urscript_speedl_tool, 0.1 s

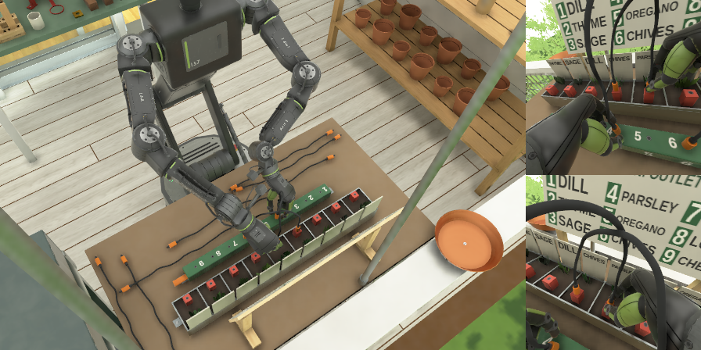R 77 1301 574, 36 90 24, 61 -3 -79, 0, tips 18 37 123, 16 58 125, 6 45 63, -10 42 56, -22 42 51. L 83 1339 689, -16 91 -39, -91 2 41, 13, tips 15 -27 125, 15 -66 126, 7 -44 74, -10 -40 66, -21 -39 59. Base. Camera 2206, 2 85 53, 100 -3 0

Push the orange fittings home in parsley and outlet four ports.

speedl(in_tool([0.000, 0.000, 0.000, 0.00, 0.00, 0.00]), a=5) # right
rq_move(255) # right
set_thumb([0.000, 0.000, 0.000]) # right
set_index([0.000, 0.000, 0.000]) # right
set_middle([0.000, 0.000, 0.000]) # right
set_ring([0.000, 0.000, 0.000]) # right
set_little([0.000, 0.000, 0.000]) # right
speedl(in_tool([-0.011, -0.001, -0.010, -0.07, 0.01, -0.03]), a=5) # left
rq_move(221) # left
set_thumb([0.000, 0.000, 0.000]) # left
set_index([0.000, 0.000, 0.000]) # left
set_middle([0.000, 0.000, 0.000]) # left
set_ring([0.000, 0.000, 0.000]) # left
set_little([0.000, 0.000, 0.000]) # left
set_base([0.000, 0.000, 0.00])
